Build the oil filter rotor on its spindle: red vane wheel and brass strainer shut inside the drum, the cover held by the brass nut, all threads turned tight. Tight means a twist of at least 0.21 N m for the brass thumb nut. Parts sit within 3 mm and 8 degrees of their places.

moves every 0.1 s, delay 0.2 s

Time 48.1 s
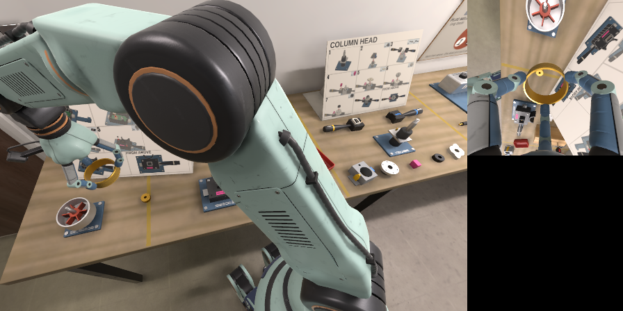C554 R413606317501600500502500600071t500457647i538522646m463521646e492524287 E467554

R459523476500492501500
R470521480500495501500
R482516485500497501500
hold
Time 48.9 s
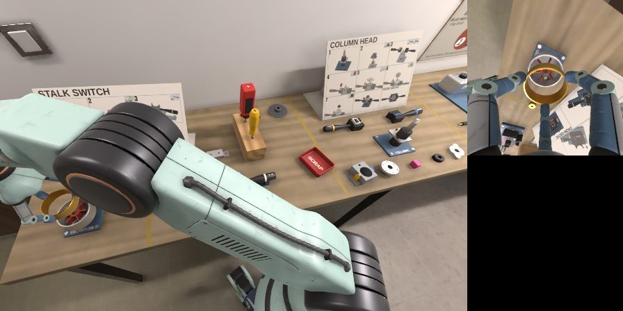C554 R387618302500600499486501599071t500457647i538522646m463521646e471544283 E467554

hold
R500504500
R499511499
R499518499500500499500
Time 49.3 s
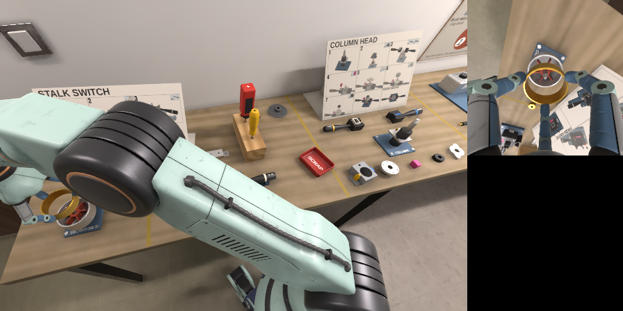C554 R387618302500600499486500599071t500457647i538522646m463521646e472544283 E467554

R500521499
R500520500
R500515500
R500513500
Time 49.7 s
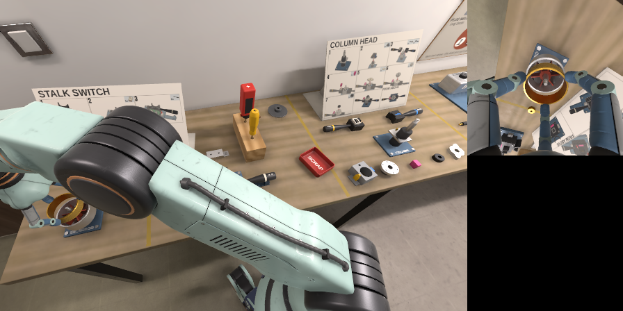C554 R387625302501600499486501599071t500457647i538522646m463521646e470546283 E467554

R501513500i487490497m514492497
R500510500
hold
R500501500
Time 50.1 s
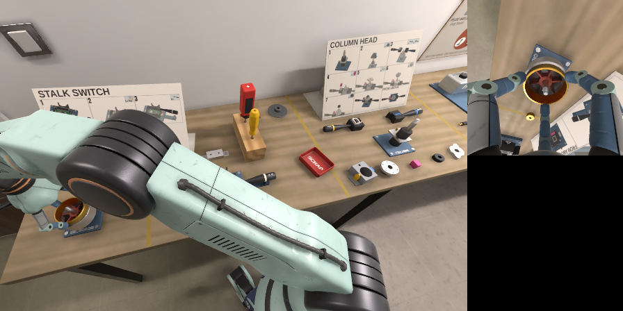C554 R387632302501600499486501599071t500457647i538522646m463521646e469548284 E467554

hold
hold
Rt500506499i493496499m507496499
Rt500501500i499500500m500500501
Rt500498500i502501500m498501500
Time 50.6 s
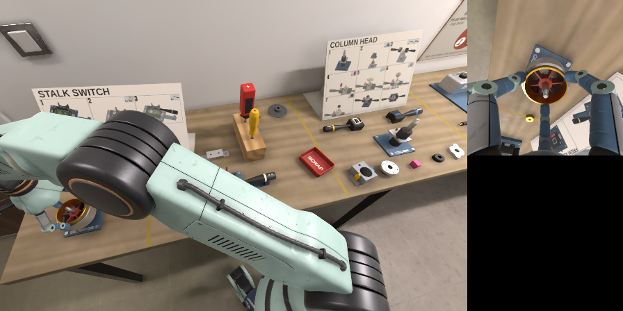C554 R387633302501600500486500599070t500457647i538521646m463521646e469548284 E467554

Rt500496500i503502500m496502500
Rt500492500i506503500m493504500
Ri506504500
Ri503502500
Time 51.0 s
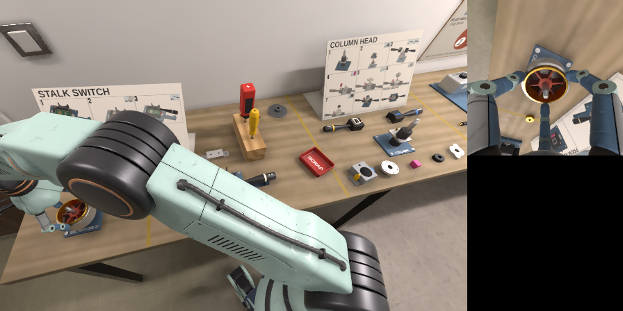C554 R387633302501600500486500599076t500454647i541523647m460523647e469548284 E467554

Rt500499500m499501500
hold
R500499500
hold
R500499500
R500493500
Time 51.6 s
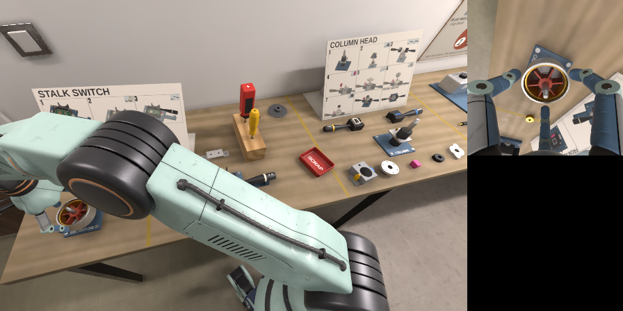C554 R387633302501600500486501599087t500448647i545526647m455526647e469548284 E467554

R500483500
R500476500
R500475500
R500480500
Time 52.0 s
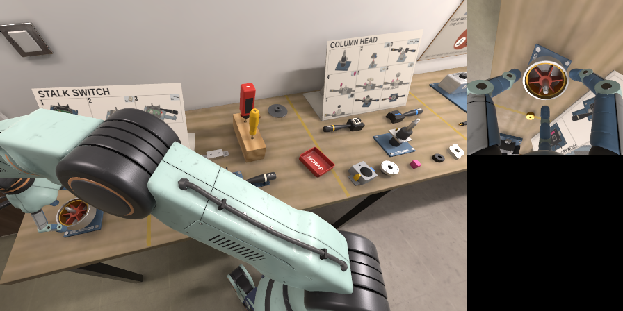C554 R387629302500600500486501599087t500448647i545526647m455526647e470547283 E467554

hold
R500499500
hold
R500500500
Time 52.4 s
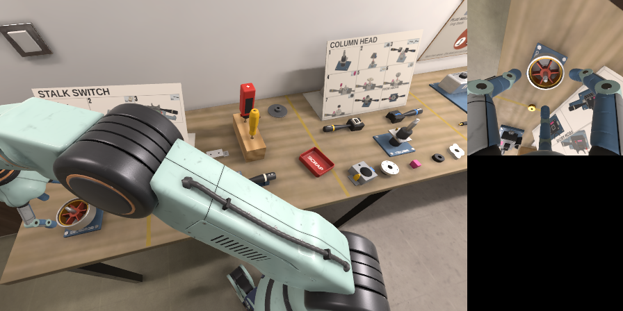C554 R387621302500600500486501599087t500448647i545526647m455526647e471545283 E467554

R507497504500500501500t500512500i490494500m510494500
R519493512500500503500
R533488522501500508500t500512500i490494500m510494500
R544484528503500516500t500512500i489494500m511494500
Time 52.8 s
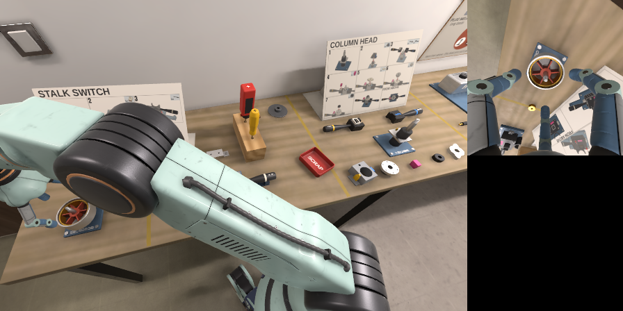C554 R388621303500600500486500599084t500450647i544525647m457525647e472543283 E467554

R550482530505500522500t500511500i489494500m510494500
R549482528506499526500t500504499i495498499m505497499
R547483526510500527500t500504500i497498500m504498500
R545484525515502525500t500504499i496498499m504498499
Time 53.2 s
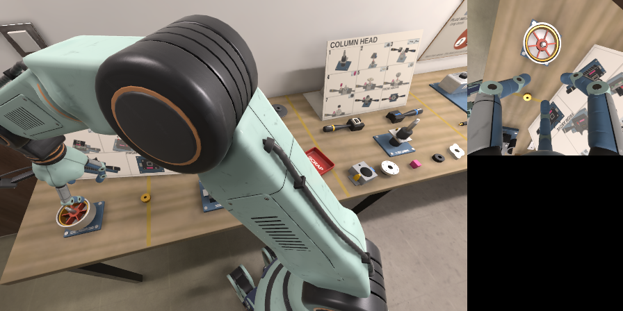C555 R404615314478598504487493599053t500467647i530517647m470518647e495522286 E467554

R545484524519503523500t500509498i491495497m509495497
R545483525521503521500t500502499i498499499m503498499
R547481527521503517500t500498501i501500501m499500501
R550479530519504511500
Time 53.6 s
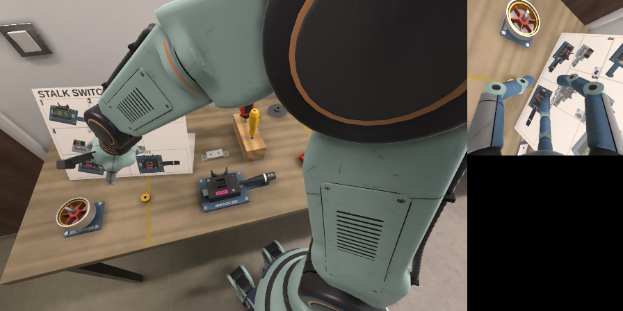C554 R423606326444579524496469595040t500473646i525514646m476514646e523507280 E467554

R551477533517506504500
R550476533513506498500m499501500
R549477533510506493500
R551476534510507491500
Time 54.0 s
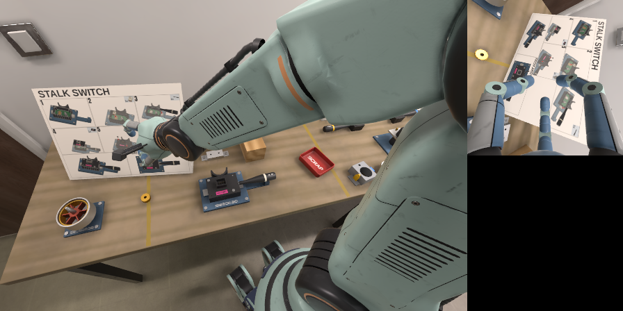C554 R444596339434558547508443582042t500471647i526514647m475514647e539503271 E467554

R550476533509507490500
R551476534508508489500
R550478534508508489500
R547481533507507489500
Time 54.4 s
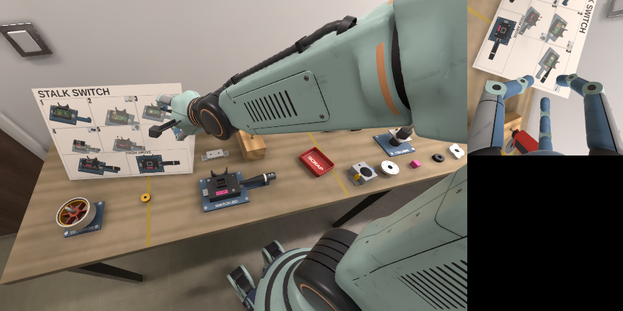C554 R465586352445557561508431572043t500471647i526515647m475515647e548502260 E467554

R547482533506507489500
R549483534506507488500
R554484537505507487500
R555488538501507486500
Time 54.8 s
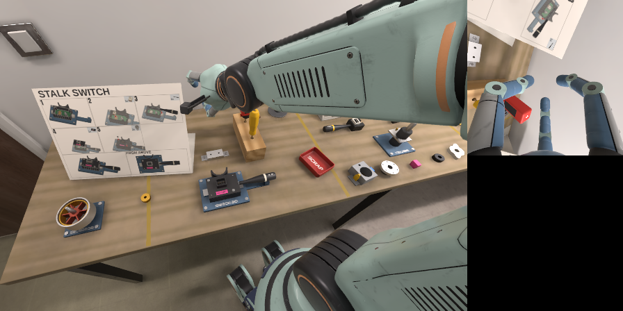C554 R485577365460557571503423564043t500471647i526515647m475515647e549502252 E467554

R554494540496507484500
R554501542490507483500
R552509542486506484500
R548518542482505486500
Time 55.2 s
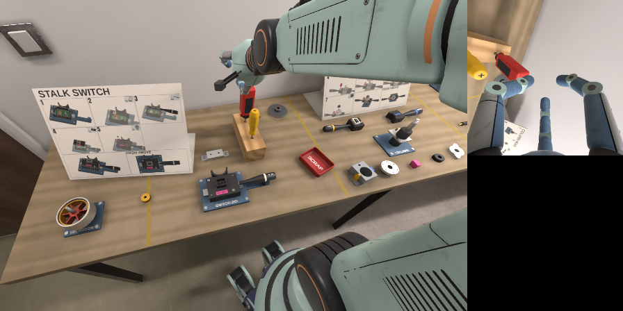C554 R507573380479562575493422562043t500471647i526515647m475515647e543502255 E467554

R543526541479505488500
R538535539477504490500
R533542537475502492500
R529547535475501496500
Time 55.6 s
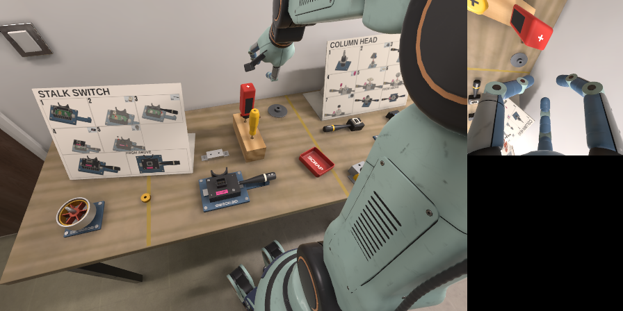C554 R529580397498582558483443580043t500471647i526515647m475515647e537504277 E467554

R525551532477501500500
R521554529479500503500
R519556527482500504500
R516556525486500503500
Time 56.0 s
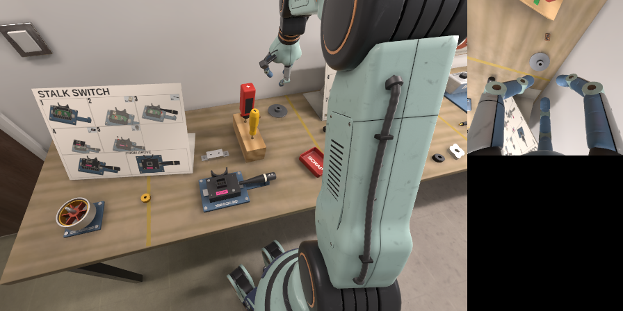C555 R542600411504597525482476595043t500471647i526515647m475515647e538518310 E467554

R512553521490500501500
R508543514495500500500
R505530507498500500500
R502516503
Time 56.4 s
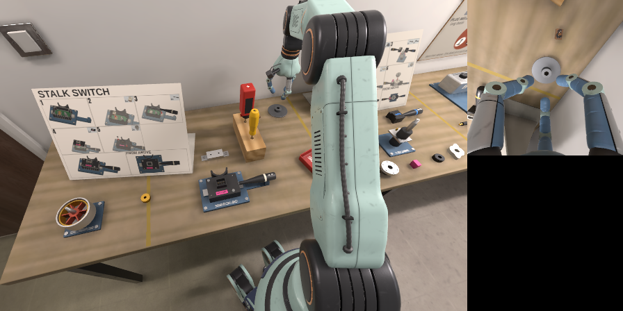C555 R549624420500600501482498598043t500471647i526515647m475515647e543541335 E467554

hold
hold
R500500500
hold
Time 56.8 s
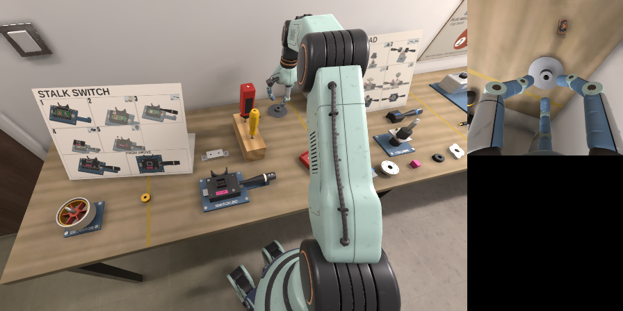C554 R550633423499600499482501598043t500471647i526515647m475515647e544547339 E467554

R500503500
R501514501
R501526503
R501530503
